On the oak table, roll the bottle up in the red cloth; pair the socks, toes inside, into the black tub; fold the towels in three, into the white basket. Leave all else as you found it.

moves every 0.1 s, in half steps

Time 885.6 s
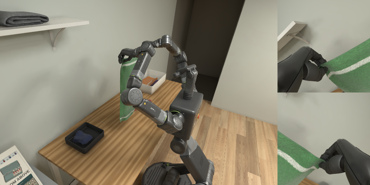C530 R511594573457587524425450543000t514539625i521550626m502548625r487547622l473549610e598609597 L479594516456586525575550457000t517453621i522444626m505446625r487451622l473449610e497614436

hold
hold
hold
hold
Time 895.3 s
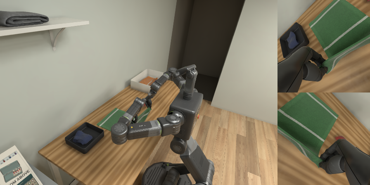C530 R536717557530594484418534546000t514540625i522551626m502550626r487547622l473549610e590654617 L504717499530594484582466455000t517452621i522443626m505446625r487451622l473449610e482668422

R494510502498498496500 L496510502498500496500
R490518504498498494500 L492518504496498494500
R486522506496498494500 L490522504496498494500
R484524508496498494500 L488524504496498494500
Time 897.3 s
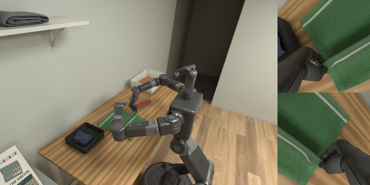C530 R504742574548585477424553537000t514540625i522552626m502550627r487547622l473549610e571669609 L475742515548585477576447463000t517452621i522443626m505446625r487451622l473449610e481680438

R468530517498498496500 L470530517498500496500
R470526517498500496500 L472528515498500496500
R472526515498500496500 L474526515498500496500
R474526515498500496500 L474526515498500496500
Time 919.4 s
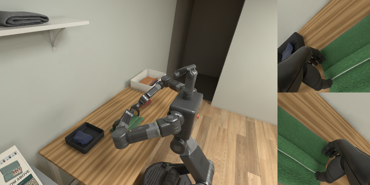C530 R504749570510599494413511548057t515511625i521582626m504583626r488583622l472585609e578674612 L474750517510599495587489452055t515488625i521418625m504418625r487418622l472415610e483686429

R518522490496500490500 L512522494496500490500
R520518488496500492500 L512516492496500492500
R520510488e500500500 L516510490
R520504490 L518504492
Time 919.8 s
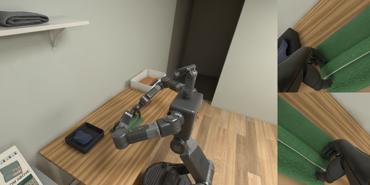C530 R508753568516598492414518548057t515511625i521582626m504583626r488583622l472585609e578676612 L476753516515598492586483452055t515488625i521418625m504418625r487418622l472415610e484687430

R520498490 L520500490
R520498490 L520498490
R516494492 L518492490e500492492
R514486494m500499499 L516486492
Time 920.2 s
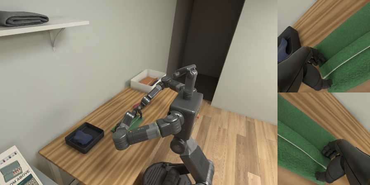C530 R511753567515598492414518547057t515511625i521583626m504583626r488583622l472585609e579676612 L479753514515598492586483453056t515488625i521418625m504418625r487418622l472415610e484688428

R512478496 L514478494
R512476494 L514476494
R512476494 L516474492
R516478492 L518476490
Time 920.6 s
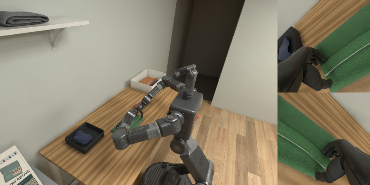C530 R513750566515598491414518548057t515511625i521583626m504582625r488583622l472585609e580674613 L481750513515598492586483453056t515488625i521418625m504418625r487418622l472415610e484686427

R518480490 L522482488
R520486488 L524486487
R522492488 L526492487
R526498487 L526496487
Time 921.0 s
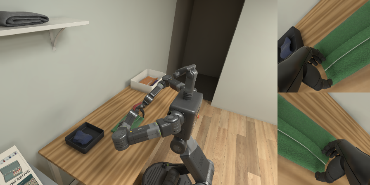C530 R516747563515598492414517548057t515511625i521583626m504582625r488583622l472585609e581673614 L486747510515598492586483452056t515488625i521418625m504418625r487418622l472415610e484685425

R528502485 L528502485
R530504483e504504502 L530506483
R534510481e502504500 L534512481
R532516483502500502500t500499500i500501500m500502501r500501500l500501500 L532516483t500501500i500499500m500499500r500498500l500499500
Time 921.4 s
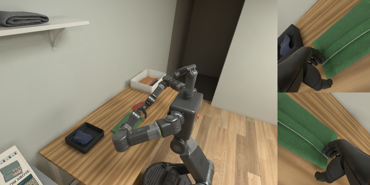C530 R522748561515598491414518548057t515511625i521583626m504582625r488583622l472585609e582674614 L491748507515598492586483453056t515488625i521418625m504418625r487418622l472415610e485686423

R514512496504500508500 L514512492504500508500
R492506510508500514500t500498500i500502500m500502500r500502500l500502500 L494506504508500516500t500502500i500498500m500498500r500498500l501498500
R476500521510500520500 L478500512512500522500e502504498
R471500523512500522500 L474498515512500522500
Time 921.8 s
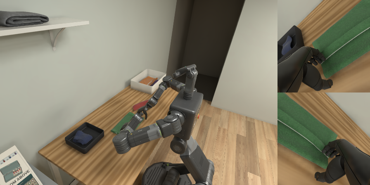C530 R521750562508600496413509548060t515510625i522584626m504584625r488585622l472587609e583676614 L491750508507600496587492452059t515490625i521416625m504416625r487416622l473413610e486688422

R480498516508500518500 L480498508508500516500
R492498506 L492498502504500508500l500500499
R500498500
L502498500
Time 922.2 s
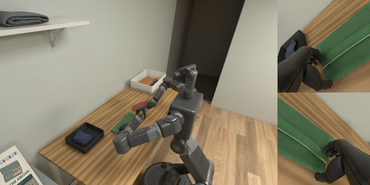C530 R518750564500600500412500548060t515509625i522584626m504584625r488585622l472587609e583677614 L488750509500600500588500452059t515490625i521416625m504416625r487416622l473413609e486689422

hold
R494496504500500498500i499500500l500499500 L494498504
R480494512 L482494508498500498500l500501501
R464490521498498496500t500501500i500499500r500499500 L468490517498498496500
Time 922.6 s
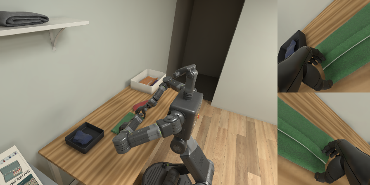C530 R517750565501600500412501548061t515509625i521585626m504584625r488585622l472586609e583677614 L487750510500600500588500452059t515490625i521416625m504416625r487416622l473413609e486688422

R455488527498496496500e488476498 L459486523498496494500
R447486531498496494500 L451486527498496494500
R441486533498496494500 L447486527498496494500
R441488533496498494500t500502500i500499500m500499500 L445488529498498496500t500499500i500501500m500501500r500501500e491482526
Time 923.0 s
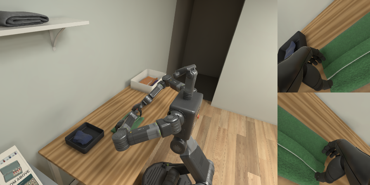C530 R507748571505600498411505546059t515510625i521584626m504584625r488584622l472586609e580673613 L478748514505600498589495454059t515490625i521416625m504416625r487416622l473414610e484686426

R443490531t500501500 L447490529498498496500
R445496531 L447496529
R443504531 L445504529
R447514529 L447516527
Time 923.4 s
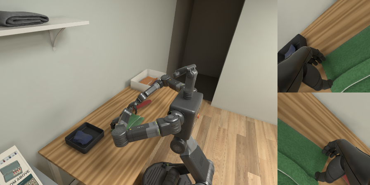C530 R496748577507600497411507546058t515511625i521583626m504583625r488584622l472586609e576672611 L467747520507600497589493455058t515490625i521417625m504417625r487416622l473414610e483685432

R455524525 L455524525
R468538519e478518484 L468538519
R482552510 L482550510
R494548504 L494548502
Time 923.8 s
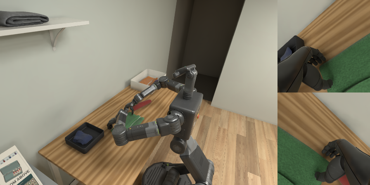C530 R488754581507600497411507546058t515511625i521583626m504583625r488584622l472586609e572675608 L460755524507600497589493455058t515490625i521417625m504417625r487416622l473414610e483688436

R502528500 L500528500
Rt501499500
Lt501499500
Rt501500500
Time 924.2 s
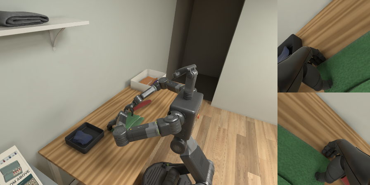C530 R488757581506600497411507546058t514510624i521583626m504583625r488584622l472586609e571677608 L459757524507600497589493455059t514490624i521417625m504417625r487416622l473414610e483690437

hold
Rt501502500i500498500m500498500r500498500l500498500 Lt501497500i500502500m500502500r500502500l500501500
Rt501507500i500497500r500494500l500494500 Lt501489500i500505500m500503500r500506500l500506500
Rt501502500i500499500r500498500l500498500 Lt502478497i499511499m500506499
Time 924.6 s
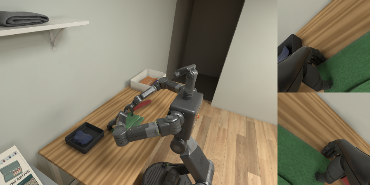C530 R488758581506600497411507546057t514510624i521581626m504582625r488582622l472584609e571678608 L459758524507600497589492455057t514490624i521418625m504418625r487418622l473416610e483690437

Rt501509500i500496500m500498500r500495500l500495500 Lt503470495i499514498m500508498r500505500l500505499
Rt501503500i500499500m500498500r499500500l500501500 Lt503475495i500512498m500508498r500505500l500505499
Rt501505500i500498500m500499500r500495500l500496500 L500504498t501488498i500507499m500506499r500507500l500507500
Rt501513499i500494499m500497499l500496500 Lt500499501i500503500m500504501r500508500l500508500
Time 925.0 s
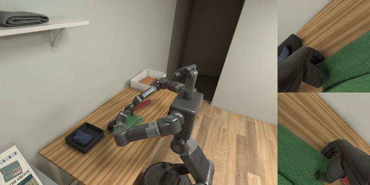C530 R488758581506600497411507546053t514512624i521579626m504580625r487579622l472581609e571678608 L460758525507600497589493455023t516467621i521431624m504427623r487426622l473424609e483690437

Rt501503500i500498500m500499500r500499500l500499500 Lt500504502i500501501r500506500
Rt501502500i500502500r500504500l500503500 Lt500505502r500505500l500505500
Rt501501500i500502500m500499500r500502500l500502500 Lt499506502i500500501r500502500l500501500
R502504500t501502500m500499500 Lt499510502i500497500m500497500r500496500l500496500
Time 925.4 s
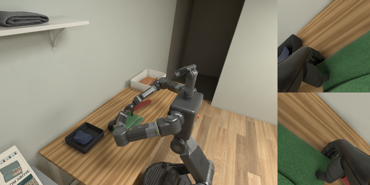C530 R488758581506600496411507546050t514514624i521578625m504579625r488579622l472581609e571677608 L459757525506600497589493455024t516468622i521430625m504429625r487432622l473430609e483690437

Lt499514502i500493500m500494500r500491500l500491500
Rt501504500 Lt499515502i500493500m500494500r500490500l500490500
Lt499515502
Lt500514502m500498501
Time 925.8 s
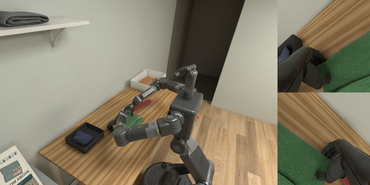C530 R488758581506600496411507546050t514514624i521578625m504578625r488578622l472580609e571678608 L459757525506600497589493455040t515478623i521423625m504423625r487423622l473420609e483690437

Rt502505500 Lt500512501
Lt500510501
Rt501503500r500496499l500497500 Lt500498500i500501500m500501500r500505500l500505500
Rt501512499i500495500m500498500r500495499l500495500 Lt501488499i500505500m500503499r500506500l500506500
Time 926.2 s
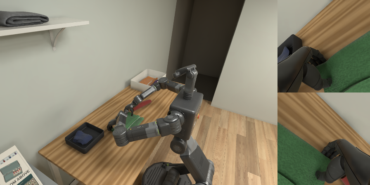C530 R488758581507600496411507546049t514514624i521578625m504578625r488578622l472579609e571678608 L459757525507600497589493455048t515485624i521423625m504422626r487423622l473420609e483690437

Rt501503500i500498500r500499500l500499500 Lt502477496i500510499m500505499
Rt501511499i500496500m500498500r500497500l500497500 Lt503469493i500513498m500507498
Rt502520497i499491499m500495499r500497500l500497500 Lt502478495i500509498r500502500l500503500
Rt502523496i499490498m500494499r500496500 Lt501492499m500504500r500504500l500505500
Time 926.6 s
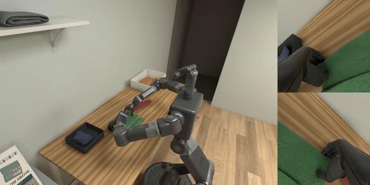C530 R488757581506600497411507546043t514517624i521574625m504576625r488574622l472576609e571678608 L460757524507600497589493455020t516465621i521432624m504428624r487428622l473425609e483690437

Rt502517497i500493499r500496500l501496500 Lt500502501i500502500r500506500l500506500
Rt501508499m500496500r500495500l501495500 Lt500504502i500500501
Rt500502500l500496500 Lt500505502
Rt500496501i500502501m500501501r500501500l500501500 Lt499509503i500497501m500498501r500497500l500497500
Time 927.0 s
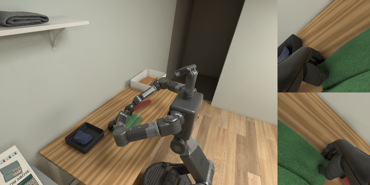C530 R488757581506600497411507546023t515531622i521567624m504570624r488568621l473570609e571678608 L459757525506600498589493455018t516464621i521432625m504430625r487433622l473431609e483690437

Rt500491502i500506501m500504501r500505500l500506500 Lt499514503i500495501m500496501r500493500l500493500
Rt500489502i500507501r500506500l500507500 Lt499516503i500494501r500493500l500492500
Rt499488502i500506500 Lt499516502i500496500l500495500
Rt499488501i500502500m500501500r500502500 Lt499515502m500499500
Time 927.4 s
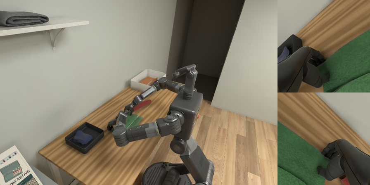C530 R488757581506600497411507546032t516527623i521573625m504573625r488573622l472576609e571677608 L459757525506600498589493455030t515472623i521427626m504427625r487427622l472424609e483690437

Rt499489501 Lt499514502
Rt499490501 Lt500512501
Rt500500501m500499500r500496500l500496500 Lt500503501i500502500m500501500r500501500l500502500
Rt501513498i500495499m500497499r500495500l500494500 Lt501495499r500506500l500505500
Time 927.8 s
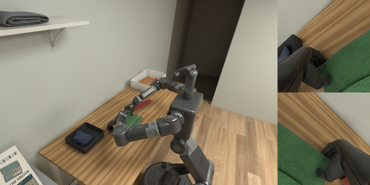C530 R488757581506600497411507546040t515519624i521574625m504574625r488574622l472576609e571677608 L459757525506600497589493455041t515482624i521426625m504426625r487426622l472424609e483690437

Rt502524495i500489498m500494499 Lt501484498i500507499m500504499l500506500
Rt503529491i499486497m500493498 Lt502476494i500510498m500506498
Rt502520494i499491498m500494499r500497500l500498500 Lt502477494i500510497m500506498
Rt501509498i500495499m500495499r500495500l500496500 Lt502481495i499509498m500506499r500503500l500503500
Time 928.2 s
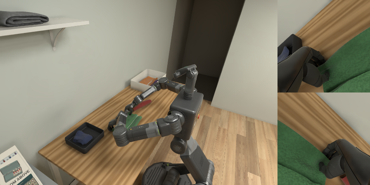C530 R488758581506600497411507546013t516539620i521565624m504568624r488569622l472571609e571678608 L460758524507600497589493455017t516465621i521435624m504432624r487432622l472430609e483690437

Rt500500501i500498500m500498500 Lt501493499i499504500m500503500r500504500l500504500
Rt500498502i500499501r500496500l500496500 Lt500500501i500501501m500501501
Rt500497501r500498500l500498500 Lm500501501r500504500l500504500
Rt499494502i500500501m500500501r500501500l500501500 Lt499503501
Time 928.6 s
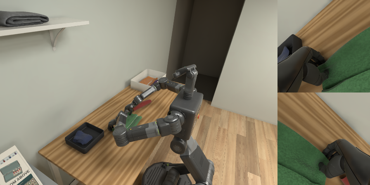C530 R488757581506600497411507546014t516537622i521566625m504567624r488564622l472566609e571678608 L459758525506600497589493455013t516463622i521435625m504434625r487436622l472434609e483690437

Rt499489503i500501501r500503500l500503500
Rt499487503 Lt499504502i500501500r500502500l500501500
Rt499492502r500498500l500499500 Lt500498500i500503499m500502499l500501500
Rt500505499i500494498m500498499r500495500l500495500 Lt501490497i500507498m500504499
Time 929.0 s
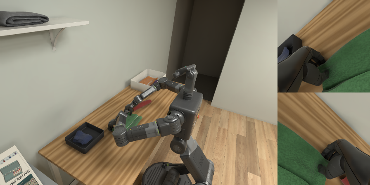C530 R488757581506600497411507546021t516532623i521567626m504567625r488567622l472569609e571678608 L459757525506600498589493455014t516464622i521435625m504435625r487438622l472436609e483690437

Rt501516496i500489497m500495499 Lt501488496i500509498m500505499l500501500
Rt502520493i500487496m500494498r500497500 Lt501490497i499507498
Rt502518494r500498500 Lt500492498i499506499r500501500l500501500
Rt502521491i499488496m500494498r500497500l501498500 Lt501485494i499510497m500505498l500501500
Rt502520492 Lt501484494l500502500
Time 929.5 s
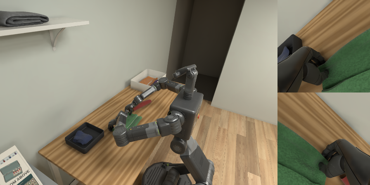C530 R488757581506600497411507546009t516538622i521561624m504563624r488562622l472563609e571678608 L460757525506600498589493455010t516462622i520437624m504437625r487440622l472437609e483690437

Rt504530485i499483493m500492497l500498500 Lt503474488i500516495m501509497r500501500
Ri499482493m501492497r500498499l500498500 Lt504470485i500518493m501509497
Rt505532482i499480492m501490496r500497499 Lt504468482i499520492m501511496r500502500
Rt505532481i500479491l500498500 Lt504467482i499521492m500512496l500501500
